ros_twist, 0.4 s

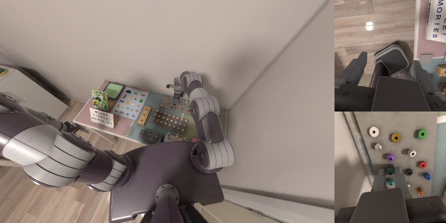R 572 -183 32, 0 -1 -100, -90 43 -1, 21. L 263 445 235, 0 1 -100, 74 -68 0, 94. Base. Camera 9 -9 860, 49 -8 -87, -15 -99 0

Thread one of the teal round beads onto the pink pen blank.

right_twist: {linear: {x: 0.000, y: 0.002, z: -0.017}, angular: {x: 0.00, y: 0.00, z: 0.00}}
right_gripper: {position: 0.021}
left_twist: {linear: {x: 0.000, y: 0.000, z: 0.000}, angular: {x: 0.00, y: 0.00, z: 0.00}}
left_gripper: {position: 0.094}
cmd_vel: {linear: {x: 0.000, y: 0.000}, angular: {z: 0.000}}
